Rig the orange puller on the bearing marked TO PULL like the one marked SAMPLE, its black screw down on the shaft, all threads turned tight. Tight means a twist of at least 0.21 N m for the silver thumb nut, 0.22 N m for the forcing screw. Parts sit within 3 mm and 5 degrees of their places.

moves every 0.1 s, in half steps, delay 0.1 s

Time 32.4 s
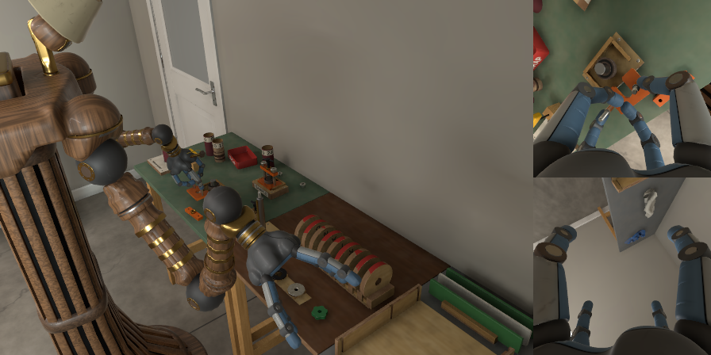C531 R513679416566557452555419479196t500390679i609500679m500609679r391500679e440733485 L402761682530593521556501417081t500549679i510500663m500448679r490500664e282710698

hold
hold
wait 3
L498494500
hold
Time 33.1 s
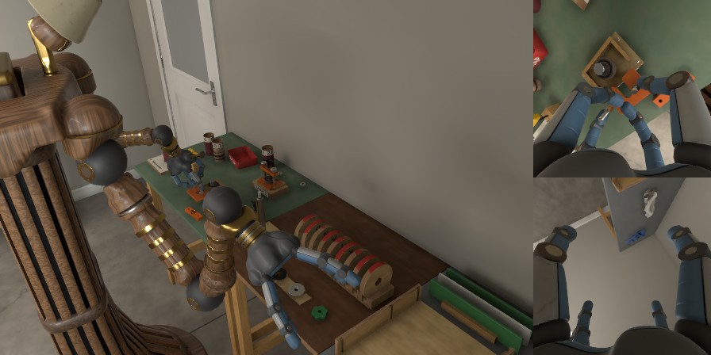C531 R513679416566557452555419479196t500390679i609500679m500609679r391500679e440733485 L402762682530593521556501417081t500549679i510500663m500448679r490500664e282711698

L498496500
hold
hold
L498498500
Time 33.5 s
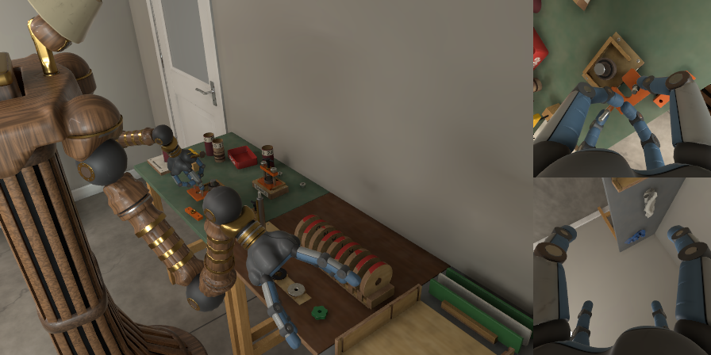C531 R513679416566557452555419479196t500390679i609500679m500609679r391500679e440733485 L402761682531593521556501417081t500549679i510500663m500448679r490500664e282710698

L500500500500498500500
L504502501
L509504505498498500500
L515502510
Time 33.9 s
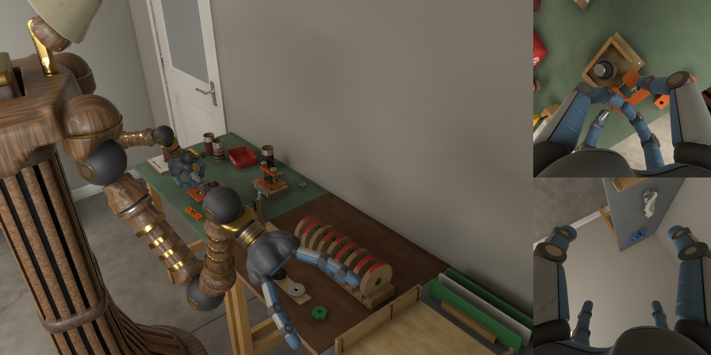C531 R513679416566557452555419479196t500390679i609500679m500609679r391500679e440733485 L403763683530593521556501417081t500549679i510500663m500448679r490500664e283711698

L520498514
L524496517e528500515
L527496521e532498516
L529496522e532500514
